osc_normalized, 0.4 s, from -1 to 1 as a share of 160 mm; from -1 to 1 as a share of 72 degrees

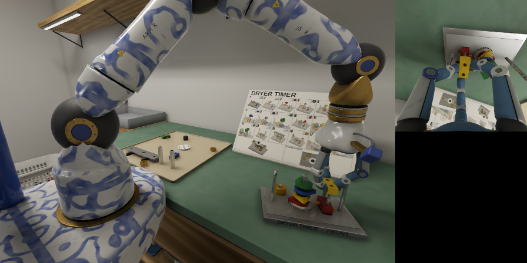R 381 -411 92, 10 -3 -99, 11 99 -2, 26, tips 0 -12 146, 23 13 146, -21 12 146. Base. Camera -96 -367 320, 79 55 -29, 57 -82 0

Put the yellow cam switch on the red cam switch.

[0.000, -0.001, -0.182, 0.000, 0.000, 0.000, 0.85, 0.000, 0.000, 0.000, 0.000, 0.000, 0.000, 0.000, 0.000, 0.000, 0.000, 0.000, 0.000]
